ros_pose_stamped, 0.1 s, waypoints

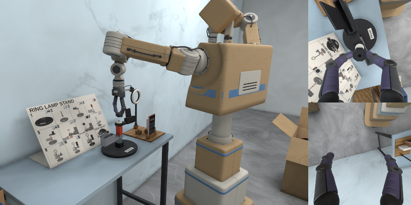R 352 -337 450, 1 0 -100, 0 100 0, 126, tips 0 -74 146, 0 74 147. L 366 401 209, 0 0 -100, -100 4 0, 26, tips 0 21 145, 0 -21 145. Base. Camera -589 962 555, 74 -62 -25, -64 -77 3
right_pose: {position: {x: 0.3515, y: -0.3367, z: 0.4497}, orientation: {x: 0.000, y: 1.000, z: 0.002, w: 0.005}}
right_gripper: {position: 0.1261}
right_thumb: {thumb_x: 0.0000, thumb_y: -0.0744, thumb_z: 0.1461}
right_index: {index_x: 0.0000, index_y: 0.0736, index_z: 0.1467}
left_pose: {position: {x: 0.3660, y: 0.4011, z: 0.2090}, orientation: {x: -0.691, y: 0.722, z: -0.002, w: 0.001}}
left_gripper: {position: 0.0259}
left_thumb: {thumb_x: 0.0000, thumb_y: 0.0215, thumb_z: 0.1445}
left_index: {index_x: 0.0000, index_y: -0.0210, index_z: 0.1453}
base: {forward: 0.0000, left: 0.0000, turn_left: 0.000}

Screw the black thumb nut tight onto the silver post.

right_pose: {position: {x: 0.3520, y: -0.3377, z: 0.4492}, orientation: {x: 0.000, y: 1.000, z: 0.001, w: 0.001}}
left_pose: {position: {x: 0.3667, y: 0.4013, z: 0.2016}, orientation: {x: -0.693, y: 0.721, z: 0.001, w: -0.002}}
left_gripper: {position: 0.0111}
left_thumb: {thumb_x: 0.0000, thumb_y: -0.0125, thumb_z: 0.1265}
left_index: {index_x: 0.0000, index_y: 0.0257, index_z: 0.1142}
base: {forward: 0.0001, left: -0.0002, turn_left: 0.000}
